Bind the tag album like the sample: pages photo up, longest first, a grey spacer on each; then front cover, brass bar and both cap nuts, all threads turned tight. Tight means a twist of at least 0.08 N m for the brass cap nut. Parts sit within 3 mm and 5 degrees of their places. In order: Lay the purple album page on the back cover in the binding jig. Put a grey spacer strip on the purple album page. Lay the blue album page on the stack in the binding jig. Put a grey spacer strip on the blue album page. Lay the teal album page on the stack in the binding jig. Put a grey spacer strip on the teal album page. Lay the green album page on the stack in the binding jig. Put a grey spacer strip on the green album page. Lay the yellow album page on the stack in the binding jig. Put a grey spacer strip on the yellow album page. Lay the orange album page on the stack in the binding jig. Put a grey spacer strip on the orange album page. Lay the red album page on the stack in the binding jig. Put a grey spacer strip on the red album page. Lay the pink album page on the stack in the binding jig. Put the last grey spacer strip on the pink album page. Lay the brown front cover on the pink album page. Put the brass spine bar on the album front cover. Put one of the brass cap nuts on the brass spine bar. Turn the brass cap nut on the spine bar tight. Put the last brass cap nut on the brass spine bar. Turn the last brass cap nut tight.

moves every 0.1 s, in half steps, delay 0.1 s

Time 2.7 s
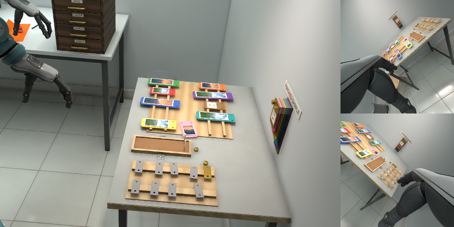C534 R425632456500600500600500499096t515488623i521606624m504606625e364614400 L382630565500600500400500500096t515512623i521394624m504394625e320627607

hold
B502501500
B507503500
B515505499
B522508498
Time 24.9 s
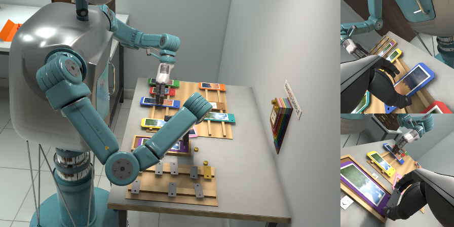C534 R527686495500600502503498600055t516511624i521581625m504580625e478669433 L505690566500600500509500600065t515493625i521414625m504413625e468661643

hold
hold
R500506500 L499516497
R500512500 L499532497
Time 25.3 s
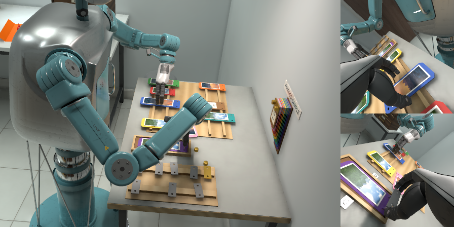C534 R527686495500600502503498600055t515511624i521581625m504580625e478669433 L505690566500600500509500600065t515493625i521414625m504413625e468661643

R498518499 L499532497
R498522499i500498500m500497500 L500522500t500498500i500503500m500503500
R500524500t500501500m500501500 L500510500498500499500t500496500i500505500m500505500
R500522500m500501500 Lt500496500i500505500m500505500
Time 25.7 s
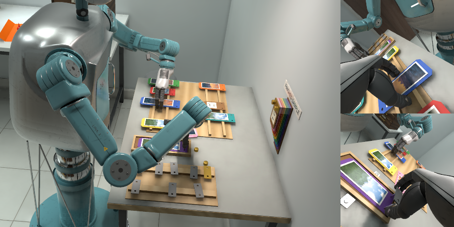C534 R527690495500600502503498600050t515514624i521580625m504578625e477670433 L505696565499600500509500600064t515493625i521414625m504413625e467663643

R500518500 Lt500496500i500504500m500505500
R500514500 L500500500t500496500i500503500
R500508500 Lt500499500i500501500m500501500
Lt500497500i500502500
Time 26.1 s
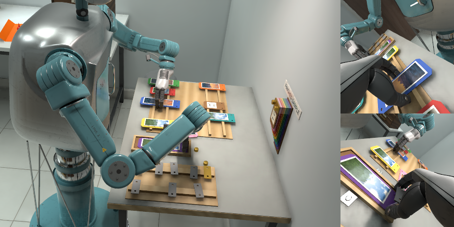C534 R527694495500600502503498600050t515515624i521579625m504579625e475672433 L505696565500600499509501600056t515490625i521419625m504419626e466663643

R500500500
R500496500 Lt500496500i500503500m500501500
R500494500 Lm500502500
R500490500 Lt500496500
R500488500
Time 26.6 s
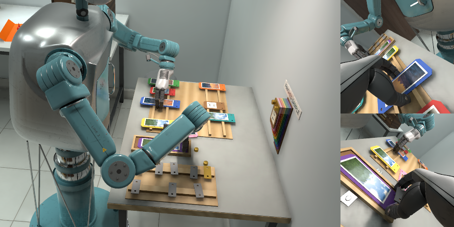C534 R527694495500600502503498600050t515515624i521579625m504579625e475671433 L505696565500600499509501600055t515490625i521420626m504419626e466663643

R500490500
R500490500
R500490500
R500492500
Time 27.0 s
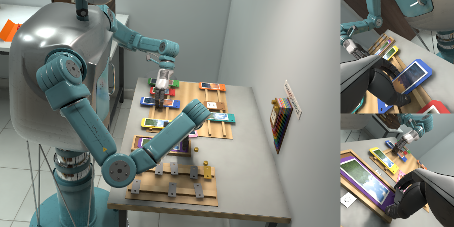C534 R527691495500600502503498600050t515515624i521579625m504579625e476671433 L505696565500600499509501600055t515490625i521420626m504419626e466663643

hold
R500498500
hold
hold
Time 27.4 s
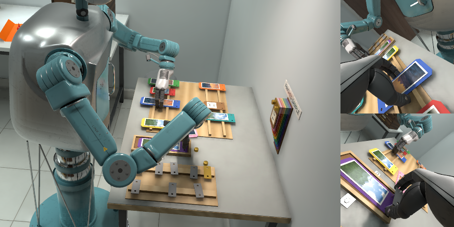C534 R527690495500600502503498600050t515515624i521579625m504579625e477670433 L505696565500600499509501600055t515490625i521420626m504419626e466663643

Rt500502500i500498500m500498500 Lt500497500i500502500
Rt501504500m500499500 Lt500499500i500501500m500501500
Ri500498500 Lt500501500i500499500m500499500
Rt500504500i500498500m500499500 Lt500501500i500498500m500498500
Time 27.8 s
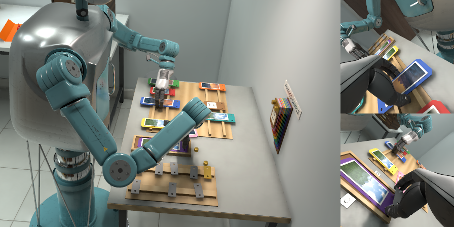C534 R527690495500600502503498600046t515517624i521578625m504578625e477670433 L505696565500600499509501600056t515490625i521419626m504419626e466663643

Ri500497500 Lt500502500i500498500m500497500
Rm500498500 Lt500503500i500497500m500497500
Rt500503500 Lt500503500i500495500m500495500
Ri500497500 Lt500501500
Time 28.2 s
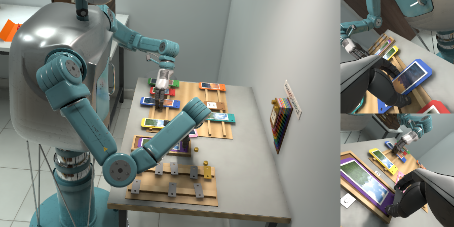C534 R527690495500600502503498600045t515518624i521577625m504578625e477670433 L505696565500600499509501600061t515492625i521417626m504416626e466663643

Lm500498500
Rt500502500i500498500
Rt500501500
Ri500499500
hold
Rt500501500
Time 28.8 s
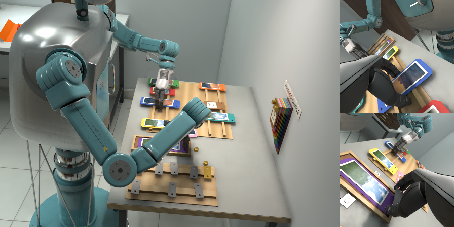C534 R527690495500600502503498600045t515518625i521577626m504577625e477670433 L505696565500600499509501600065t515493625i521413626m504413626e466663643

hold
Rm500500501
R501498498505504503500
R501496498510506506500
R499496497512506507500i500499500
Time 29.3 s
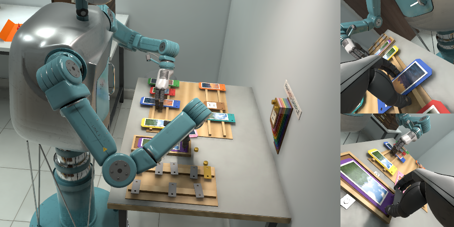C534 R527690495498600505505495600045t515517625i521577626m504578626e476670433 L505696565500600499509501600065t515493625i521413626m504413626e466663643

R498498499513506505500m500500499
R498498499514508504500
R499498497514506504500
R500500500512504503500
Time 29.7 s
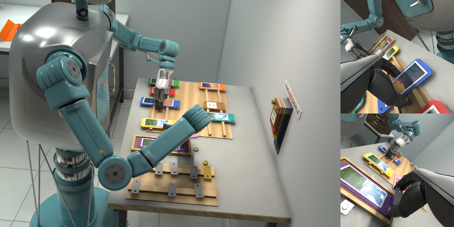C534 R526689495495599515510486598045t515517625i521577626m504578625e474672432 L505696565500600499509501600065t515493625i521413626m504413626e466663643

R500502500511502502500
R500504500507500500500t501500500
R500506500505500499500
hold
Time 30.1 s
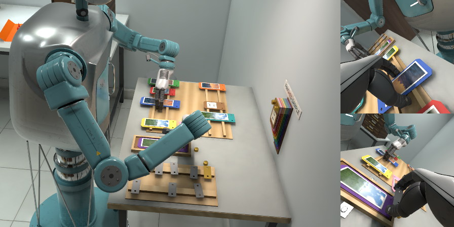C534 R526690496495597522511479597045t515517625i521577626m504578625e471674431 L505696565500600499509501600065t515493625i521413626m504413626e466663643

Rt500501500
hold
hold
R500502500503500502500
R500504500507500504500
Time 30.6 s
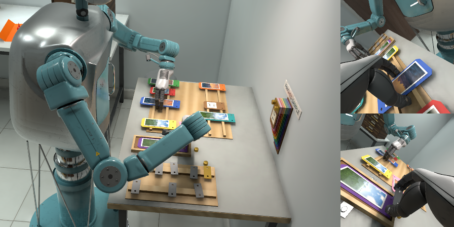C534 R526690496495597523511478597045t516517625i521577626m504578625e471674431 L505696565500600499509501600065t515493625i521413626m504413626e466663643

R500508500506500506500
R501508498501500505500
R500510500
R500510500497500501500
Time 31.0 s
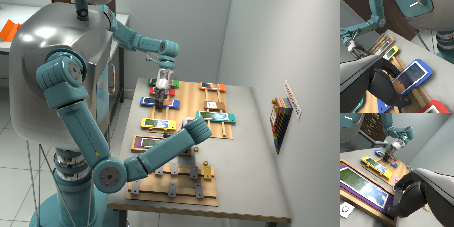C534 R526691496491596526512475596045t516517625i521577626m504578625e470675432 L505696565500600499509501600065t515493625i521413626m504413626e466663643

Rm500499500
Rt499499500
hold
hold
Rt500494500i500505500m500505500
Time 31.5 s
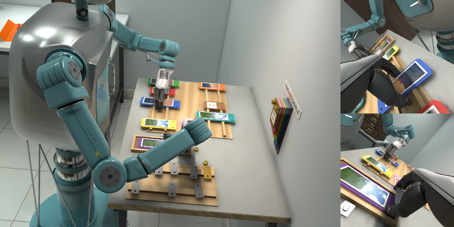C534 R526693496491596525512476596045t515517625i521577626m504577625e470675432 L505696565500600499509501600065t515493625i521413626m504413626e466663643

Rt500490499i500512499m500510500
Rt500491499
Rt500494500i500506500
Rt500494500i500500501
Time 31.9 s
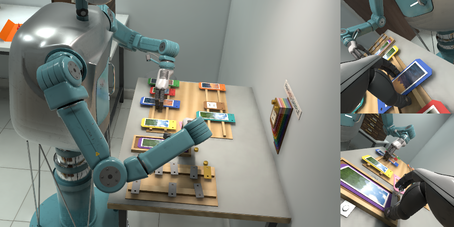C534 R526692496491596525512476596060t515511624i521588625m504586625e470675432 L505696565500600499509501600065t515493625i521413626m504413626e466663643

Rt500494500i500499500
Rt500493500i500499500
Rt500492500
R500500500494500499500
R501498498484498495500t500491500
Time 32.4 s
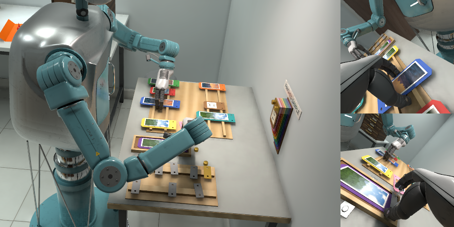C534 R526692496491597525512476596062t515510624i521587625m504586625e470675432 L505696565500600499509501600065t515493625i521413626m504413626e466663643

R501496498479494492500
R502494501479494492500t500498500
R502492501479494492500t500503500
R502494501478494490500t500504500
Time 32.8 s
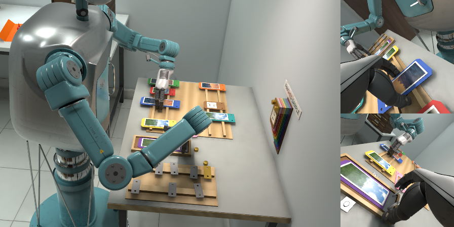C534 R527692495496599510508491599069t515502624i521587625m504587625e474672432 L505696565500600499509501600065t515493625i521413626m504413626e466663643

R501496503483496493500
R499498502492498498500t500502500
hold
R500500500
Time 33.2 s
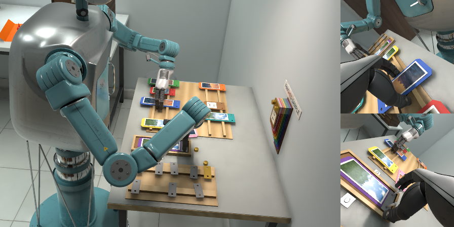C534 R527691495500600500505500600066t515506624i521587625m504587625e477670433 L505696565500600499509501600065t515493625i521413626m504413626e466663643

hold
R500490500
R500474500 L502500501
R496458495 L502500501500502500500t500496500i500504500m500505500
R488448484
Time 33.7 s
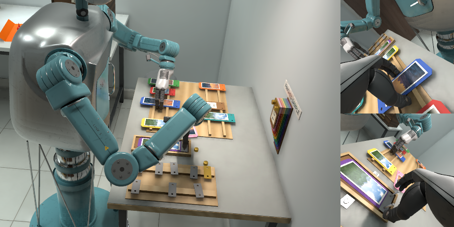C534 R527687495500600500505500600065t515506624i521587625m504587625e478669433 L505696565500600499509501600065t515493625i521413626m504413626e466663643

R473456463 Lt500496500i500504500m500505500
R453478438 Lt500496500i500504500m500504500
R440498421 Li500504500
R437506417 Lt500498500i500501500m500501500
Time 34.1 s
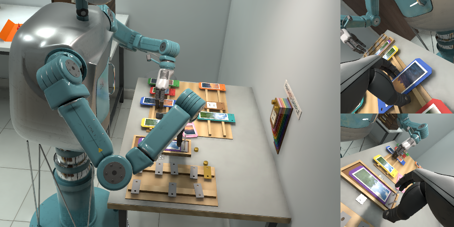C534 R520680485500600500505500600065t515506624i521587625m504587625e475666426 L505696565500600499509501600056t515489625i521418626m504419626e466663643

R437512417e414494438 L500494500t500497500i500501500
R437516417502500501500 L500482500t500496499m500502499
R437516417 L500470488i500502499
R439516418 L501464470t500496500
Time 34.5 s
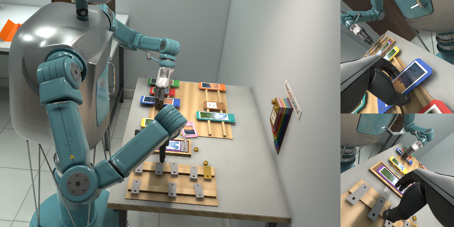C534 R506682467500600501506499600065t515506624i521587625m504587625e456665411 L505694565500600499509501600055t515489624i521418626m504419625e467662643

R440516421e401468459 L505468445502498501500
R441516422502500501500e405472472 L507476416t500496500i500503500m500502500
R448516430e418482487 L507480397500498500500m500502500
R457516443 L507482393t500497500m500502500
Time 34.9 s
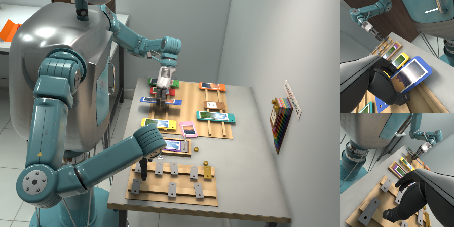C534 R493686450500600502505498600065t515506624i521587625m504587625e434658402 L506688551500600500508500600049t515485624i521421625m504421625e477666634

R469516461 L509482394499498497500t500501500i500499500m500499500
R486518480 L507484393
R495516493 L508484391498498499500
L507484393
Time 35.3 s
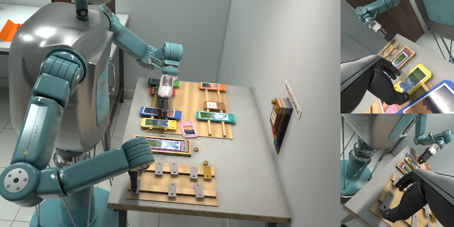C534 R488689443500600502505498600065t515506624i521587625m504587625e424658403 L507684528500600500507500600049t515485624i521421625m504421625e490670613

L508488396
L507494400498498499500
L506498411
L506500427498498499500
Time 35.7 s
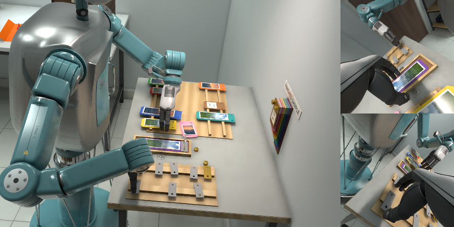C534 R488690443500600502505498600065t515506624i521587625m504587625e424658403 L509682505500600500506500600050t515485624i521421625m504421625e498668592

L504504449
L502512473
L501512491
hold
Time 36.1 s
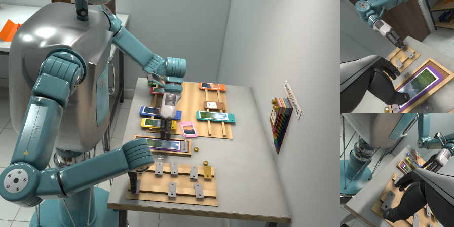C534 R488690443500600502505498600065t515506624i521587625m504587625e424658403 L510683496500600500505500600050t515485624i521421625m504421625e499667582

hold
hold
L500490500t500506500i500494500m500494500
L500480504t500508500i500492500m500492500
L498478524
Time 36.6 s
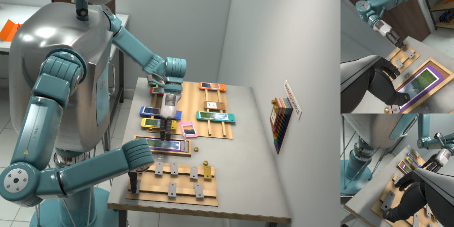C534 R488690443500600502505498600065t515506624i521587625m504587625e424658403 L510682496501600499505501600055t515488624i521418625m504418625e499667582

L495484548502502501500
L493492572502504501500
L491498590500504500500
L491500599500504500500
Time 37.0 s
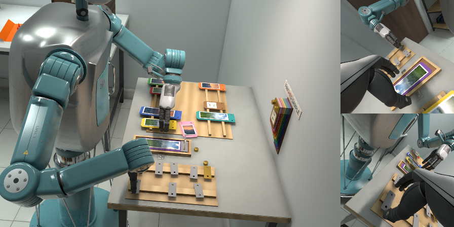C534 R488690443500600502505498600065t515506624i521587625m504587625e424658403 L508679508501600500507500600065t515493624i521413625m504413625e499667589

L490500601
L490500601502504501500
L490502601501504503500
L490506596501504503500
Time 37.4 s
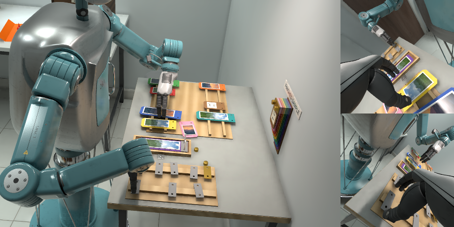C534 R488690443500600502505498600065t515506624i521587625m504587625e423658403 L506679529501600499510500600065t515493624i521413625m504413625e494668609

L492512588502504501500
L494528561502504501500
L497542533
L498538511502502501500
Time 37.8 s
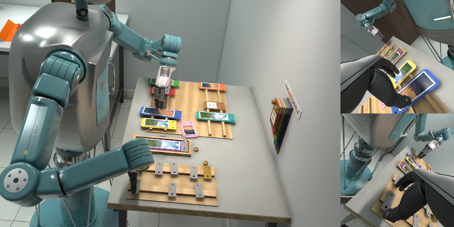C534 R488690443500600502505498600065t515506624i521587625m504587625e423658403 L504684546500600500512500599065t515493624i521413625m504413625e484666626

L501526503500504500500
L500514500500502500500
hold
hold
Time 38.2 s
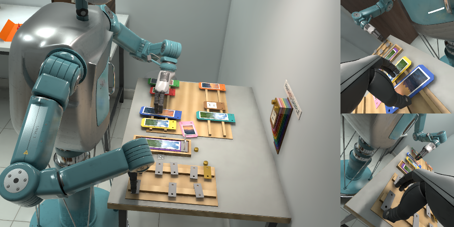C534 R488690443500600502505498600065t515506624i521587625m504587625e424658403 L504689546500600500514500599065t515493624i521413625m504413625e481668628

hold
L502516501
L502532501500498500500
L499532502
L500522500
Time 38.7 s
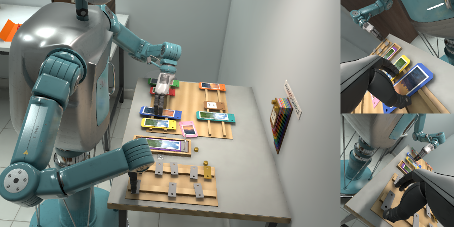C534 R488690443500600502505498600065t515506624i521587625m504587625e424658403 L504692546500600500513500599065t515493624i521413625m504413625e479669628

L500512500
hold
hold
Lt500496500i500504500m500503500
Lt500490500i500510500m500508500
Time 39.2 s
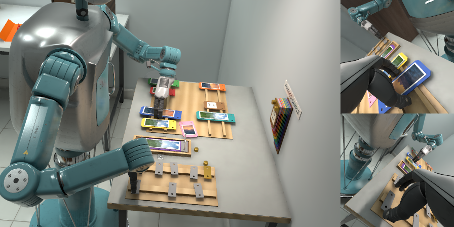C534 R488690443500600502505498600065t515506624i521587625m504587625e424658403 L504695547500600500513500599065t515493624i521413625m504413625e478670629

Lt500487500i500513500m500512500
Lt500499500i500501500m500504500
Lt500497500i500501500m500498500
Lt501495500i500502500m500498500
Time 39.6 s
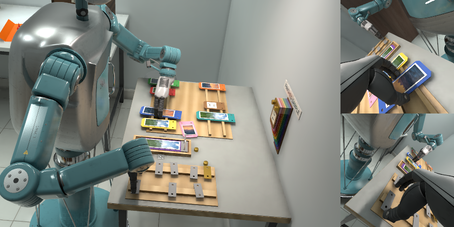C534 R488690443500600502505498600065t515506624i521587625m504587625e424658403 L504695546500600500513500599050t515486624i521421625m504421625e478670629

L502500501
L500496500t500494499i500505500m500502500
L500492500t500494499m500503500
L500484500t500494499i500505500m500504500
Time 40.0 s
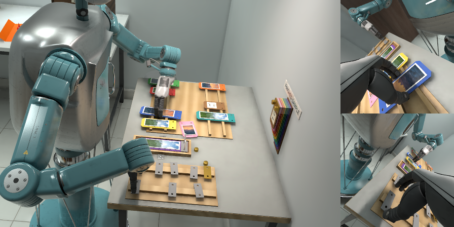C534 R488690443500600502505498600065t515506624i521587625m504587625e424658403 L504694547500600500513500599046t515482624i521423625m504419625e478669629

L501474498t500494500i500504500m500504500
L502466485500498500500t500495500i500504500m500504500
L502466473t500502501i500500501m500504500
L500478479t500501500i500501500m500501500
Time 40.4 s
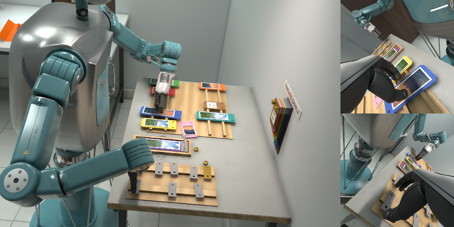C534 R488690443500600502505498600065t515506624i521587625m504587625e424658403 L505688545500600500512500599035t515476624i521428625m504424625e481668627

Lt500503500i500499500m500502500
L500500500t500502500
L500500500t500504500i500497500m500499500
Lt500509500i500491500m500493500
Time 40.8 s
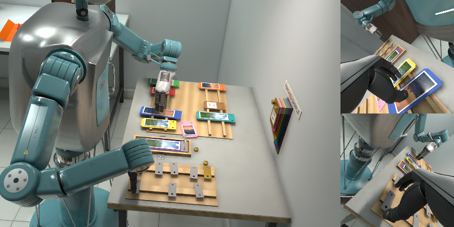C534 R488690443500600502505498600065t515506624i521587625m504587625e424658403 L505686543500600500512500599037t515479624i521427625m504427625e484668625

Lt500510500i500490500m500490500
hold
hold
hold
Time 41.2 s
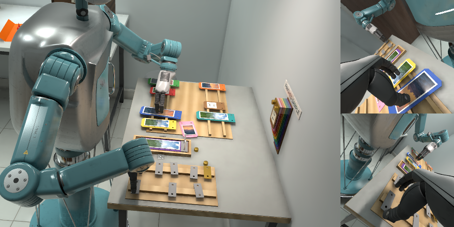C534 R488690443500600502505498600065t515506624i521587625m504587625e424658403 L505686543500600500512500599056t515489624i521418625m504417625e484668625

hold
L499508506
L497516512500502500500
L499528518
L500536521
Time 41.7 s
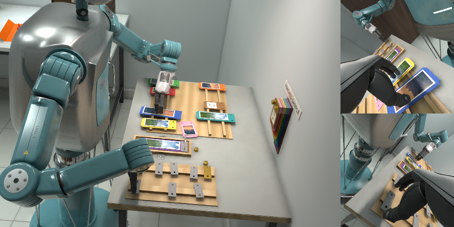C534 R488690443500600502505498600065t515506624i521587625m504587625e424658403 L504688544500600500513500599058t515489624i521417625m504417625e482668626

L499530513
L500518504
L500510500
hold
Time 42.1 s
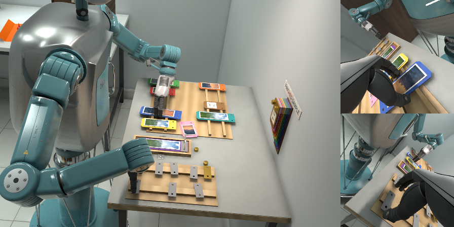C534 R488690443500600502505498600065t515506624i521587625m504587625e424658403 L504694547500600500513500599058t515489624i521417625m504417625e478669629

hold
Lt500496500i500502500m500502500
Lt500494500i500505500m500508500
Lt500494500m500510500
Lt500495500i500505500m500505500
